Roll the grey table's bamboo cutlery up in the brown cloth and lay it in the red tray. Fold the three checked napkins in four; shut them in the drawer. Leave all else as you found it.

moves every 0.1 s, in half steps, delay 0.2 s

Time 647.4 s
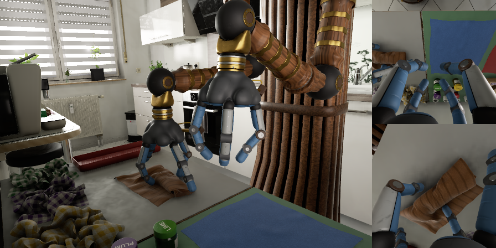C513 R479581431498600498416497446076t500452679i646500658m500547679r356500659e562501500 L518549384489599492598510485050t500535679i534500679m500465679r465500679e604517450

hold
R502502502t500501500m500498500r498500498
R502504502t500505498i497500502m500493498r500499500
Rt500510497i492500506m500486496r504500503
R501504504t500513496i492500506m500483494r507500506
Rt500508498i492500506m500490497r509500507
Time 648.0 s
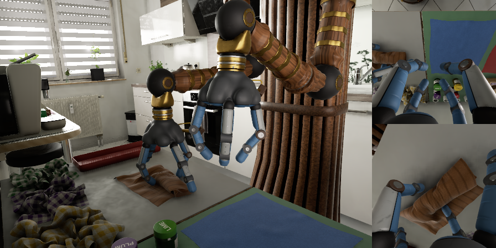C513 R479581430498600498416497446068t500455678i644500659m500543678r357500660e562501500 L518549384489599492598510485050t500535679i534500679m500465679r465500679e604517450

R501502504t500506499i492500506m500493498r507500505
Rt500495504i509500494m500509505r490500491
R503504503t500496502i509500493m500504503r489500491
R503506503t500502500i500499500m500496500r497500497
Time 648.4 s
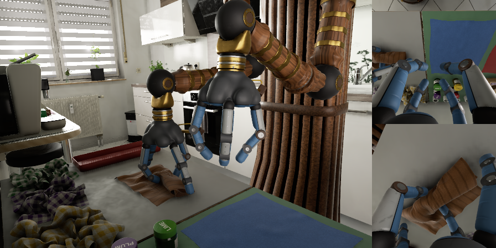C513 R479581431498600498416497446044t500466675i634500666m500530674r367500669e562501500 L518549384489599492598510485050t500535679i534500679m500465679r465500679e604517450

Rt500495503i503500497m500505502r495500496
Rt500496502i506500494m500503501
Rt500501500i507500494m500496499r499500500
R501504504t500506498i499500500m500487495r506500505
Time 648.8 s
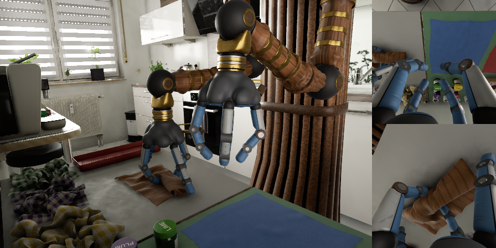C513 R479581431498600498416497446050t500465677i638500664m500535677r357500660e562501500 L518549384489599492598510485050t500535679i534500679m500465679r465500679e604517450

Ri495500504m500486495r508500507
Rt500507498i494500505m500490496r508500506
R502502502t500505499i496500503m500493498r508500506
R503504505i497500502m500496499r508500506
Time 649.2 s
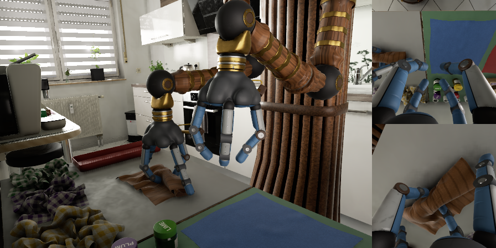C513 R479582431498600498416497446034t500470675i634500668m500524673r361500664e562501500 L518549384489599492598510485050t500535679i534500679m500465679r465500679e604517450

R503504505t500500501i497500502m500500501r508500505
R501504504t500498502m500503503
R501506504t500496503m500505503r502500501
R501506504t500496503i501500499m500505503r502500501
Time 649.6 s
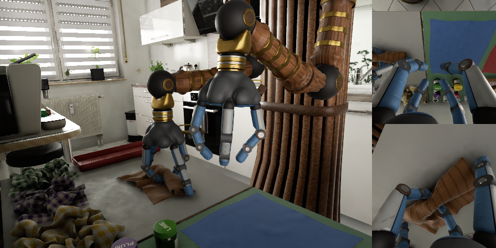C513 R479582431498600498416497446028t500474675i630500670m500521674r373500672e562501500 L518549384489599492598510485050t500535679i534500679m500465679r465500679e604517450

Rt500495503i503500497m500504502r501500500
R501506504i505500496m500503502r499500499
R501504504t500495503i509500493m500504502r490500493
Rt500493503i514500489r480500486
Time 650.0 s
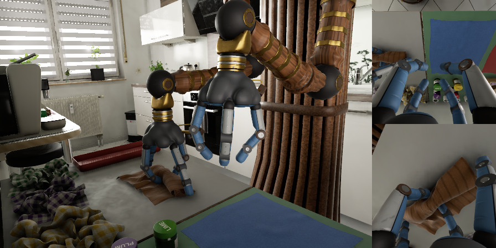C513 R479582430498600498416497446032t500474675i631500669m500525676r374500672e562501500 L518549384489599492598510485050t500535679i534500679m500465679r465500679e604517450

Rt500498501i509500493m500497499r485500489
Rt500503499i498500502m500490496r499500499
Rt500506498i492500506m500486494r507500505
Rt500506498i492500506r507500505
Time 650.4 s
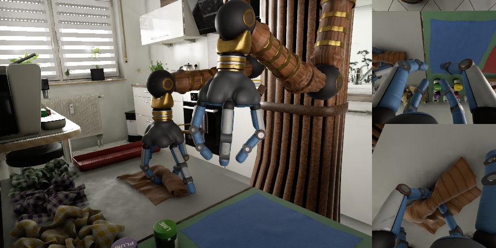C513 R479582430498600498416497446033t500473676i643500660m500525677r358500661e562501500 L518549384489599492598510485050t500535679i534500679m500465679r465500679e604517450

Rt500505498i492500506m500492496r503500502
Ri492500505r501500500
Ri492500505r499500499
Rt500504499i492500505m500495498
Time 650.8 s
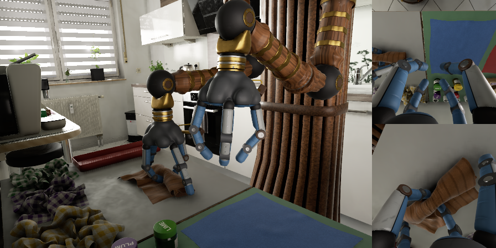C513 R479582431498600498416497446023t500476675i633500668m500518674r372500672e562501500 L518549384489599492598510485050t500535679i534500679m500465679r465500679e604517450

Ri492500505
R502504502t500503500i492500504m500497499r496500497
R502506502t500503499i495500502m500496498
Rt500503499i497500501
